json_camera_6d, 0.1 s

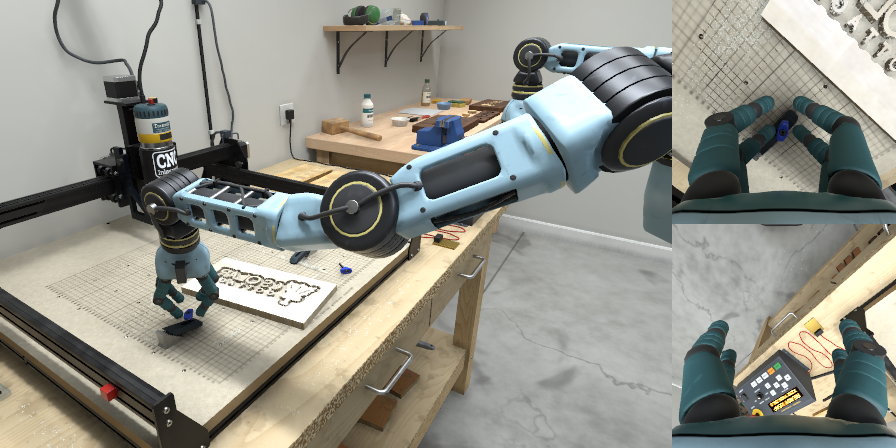R 404 -145 1002, 1 92 40, -98 8 -18, 112, tips 19 -66 131, 19 66 131, -19 66 131, -19 -66 131. L -256 138 780, -9 81 58, 97 -5 22, 19, tips 19 17 131, 19 -18 131, -19 -18 131, -19 18 131. Camera 481, 0 -92 -40
{"right": {"position": [0.404, -0.145, 1.002], "rotation": [0.196, 0.391, -0.899, -0.981, 0.085, -0.177], "gripper": 0.112, "thumb": [0.019, -0.066, 0.131], "index": [0.019, 0.066, 0.131], "middle": [-0.019, 0.066, 0.131], "ring": [-0.019, -0.066, 0.131]}, "left": {"position": [-0.256, 0.138, 0.780], "rotation": [-0.212, -0.585, 0.783, 0.973, -0.054, 0.223], "gripper": 0.019, "thumb": [0.019, 0.017, 0.131], "index": [0.019, -0.018, 0.131], "middle": [-0.019, -0.018, 0.131], "ring": [-0.019, 0.018, 0.131]}}

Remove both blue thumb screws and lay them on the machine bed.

{"right": {"position": [0.404, -0.144, 1.002], "rotation": [0.196, 0.392, -0.899, -0.981, 0.084, -0.177], "gripper": 0.112, "thumb": [0.019, -0.066, 0.131], "index": [0.019, 0.066, 0.131], "middle": [-0.019, 0.066, 0.131], "ring": [-0.019, -0.066, 0.131]}, "left": {"position": [-0.258, 0.139, 0.780], "rotation": [-0.368, -0.575, 0.731, 0.923, -0.131, 0.362], "gripper": 0.009, "thumb": [0.019, 0.012, 0.131], "index": [0.019, -0.013, 0.131], "middle": [-0.019, -0.013, 0.131], "ring": [-0.019, 0.013, 0.131]}}
